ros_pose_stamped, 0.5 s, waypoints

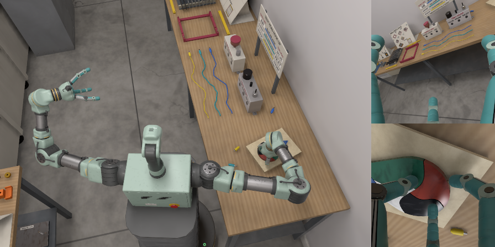R 277 -538 44, 12 -5 -99, -31 95 -9, 53, tips 0 -34 146, 30 17 147, -31 17 146. L 446 363 435, 51 -82 -25, -86 -51 -7, 142, tips 0 82 147, 71 -41 147, -71 -41 147. Base. Camera -457 -197 1575, 52 7 -85, 5 -100 -5
right_pose: {position: {x: 0.2774, y: -0.5380, z: 0.0436}, orientation: {x: -0.161, y: 0.985, z: -0.036, w: 0.054}}
right_gripper: {position: 0.0533}
right_thumb: {thumb_x: 0.0000, thumb_y: -0.0337, thumb_z: 0.1464}
right_index: {index_x: 0.0305, index_y: 0.0174, index_z: 0.1465}
right_middle: {middle_x: -0.0306, middle_y: 0.0171, middle_z: 0.1462}
left_pose: {position: {x: 0.4465, y: 0.3631, z: 0.4353}, orientation: {x: 0.677, y: -0.408, z: 0.545, w: 0.280}}
left_gripper: {position: 0.1421}
left_thumb: {thumb_x: 0.0000, thumb_y: 0.0820, thumb_z: 0.1466}
left_index: {index_x: 0.0711, index_y: -0.0410, index_z: 0.1465}
left_middle: {middle_x: -0.0711, middle_y: -0.0411, middle_z: 0.1465}
base: {forward: 0.0000, left: 0.0000, turn_left: 0.000}

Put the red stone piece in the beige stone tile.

right_pose: {position: {x: 0.2772, y: -0.5381, z: 0.0627}, orientation: {x: -0.161, y: 0.985, z: -0.036, w: 0.054}}
right_gripper: {position: 0.0762}
right_thumb: {thumb_x: 0.0000, thumb_y: -0.0461, thumb_z: 0.1464}
right_index: {index_x: 0.0403, index_y: 0.0226, index_z: 0.1465}
right_middle: {middle_x: -0.0446, middle_y: 0.0268, middle_z: 0.1467}
left_pose: {position: {x: 0.4463, y: 0.3631, z: 0.4354}, orientation: {x: 0.676, y: -0.408, z: 0.545, w: 0.280}}
base: {forward: -0.0001, left: 0.0000, turn_left: 0.000}
